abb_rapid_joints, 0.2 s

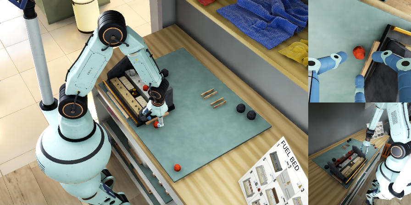R joints 24 22 134 32 26 -131, 322 -95 77, 4 20 -98, 22 95 20, 51, tips 0 -34 146, 29 16 146, -29 17 146. Torso joints 309. Base. Camera -273 -1142 1436, 34 61 -72, 85 -53 -5
MoveAbsJ [24.2,21.7,133.5,32.2,26.1,-131.0], vmax, fine, tool0;
g_MoveTo 51.3;
Set_thumb [0.0,-33.8,146.2];
Set_index [29.2,16.4,146.4];
Set_middle [-29.0,17.0,146.3];
Set_torso [308.9];
Set_base [0.0,0.0,0.0];

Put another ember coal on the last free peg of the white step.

MoveAbsJ [23.8,23.4,133.9,34.9,24.1,-133.6], vmax, fine, tool0;
g_MoveTo 51.4;
Set_thumb [0.0,-33.9,146.2];
Set_index [29.3,16.4,146.3];
Set_middle [-29.1,17.1,146.2];
Set_base [0.1,0.0,0.0];
